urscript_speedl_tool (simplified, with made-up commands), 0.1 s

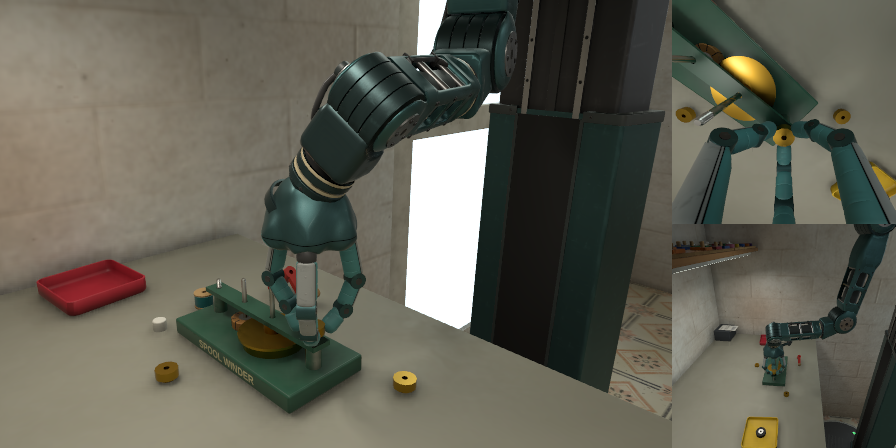R -25 264 473, 1 100 0, 84 0 -55, 20, tips 0 -19 152, 16 9 152, -15 9 152. Base. Camera 340, 0 31 95, 100 0 0

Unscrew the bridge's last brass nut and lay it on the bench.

speedl(in_tool([0.003, 0.003, 0.000, -0.02, -0.06, -2.21]), a=5)
rq_move(246)
set_thumb([0.000, 0.000, 0.000])
set_index([0.000, 0.000, 0.000])
set_middle([0.000, 0.000, 0.000])
set_base([0.000, 0.000, 0.00])
